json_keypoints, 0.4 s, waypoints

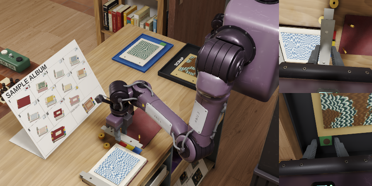R 387 -528 18, 0 0 -100, 100 1 0, 45. L 418 216 98, -1 0 -100, 0 -100 0, 29. Base. Camera -229 1035 1204, 43 -62 -65, -83 -56 0
{"right": {"points": [387.4, -527.4, 138.0, 354.5, -527.8, 18.1, 419.4, -527.5, 17.9]}, "left": {"points": [418.8, 216.1, 217.6, 418.3, 191.9, 97.5, 418.2, 240.7, 97.6]}, "base": [0.0, 0.0, 0.000]}

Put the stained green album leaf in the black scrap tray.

{"right": {"points": [388.1, -527.9, 155.3, 355.2, -528.2, 35.4, 420.2, -527.9, 35.2]}, "left": {"points": [419.0, 216.0, 217.6, 418.4, 206.1, 97.6, 418.4, 226.1, 97.6]}}
